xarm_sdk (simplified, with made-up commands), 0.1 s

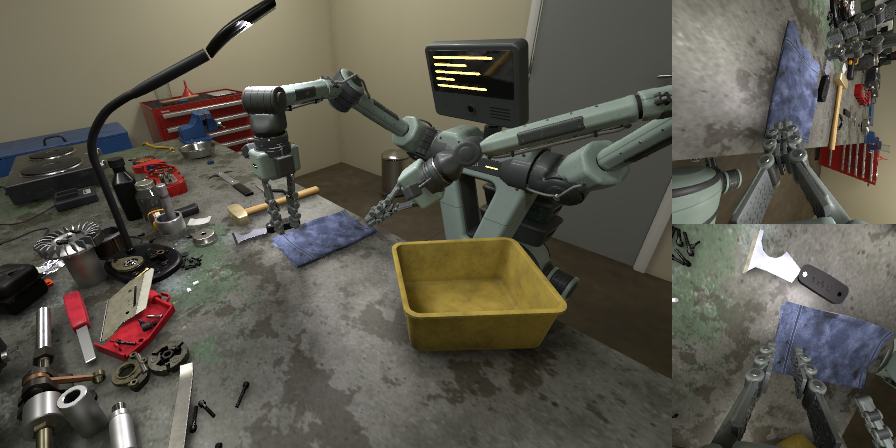R 660 -90 975, 0 0 -100, -100 0 0, 24. L 486 -10 948, 40 -64 -66, 35 -56 75, 0. Camera 928 491 1316, -49 -72 -49, -80 60 -8
right.set_servo_cartesian([659.5, -89.8, 975.4, 179.9, 0.2, -90.0])
right.set_gripper_position(172)
left.set_servo_cartesian([485.9, -9.8, 948.1, 131.1, 0.0, 31.8])
left.set_gripper_position(0)

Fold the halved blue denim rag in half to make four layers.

right.set_servo_cartesian([660.3, -88.9, 975.5, 180.2, 0.2, -90.8])
left.set_servo_cartesian([485.5, -11.5, 946.9, 130.2, 0.1, 32.0])
left.set_gripper_position(2)
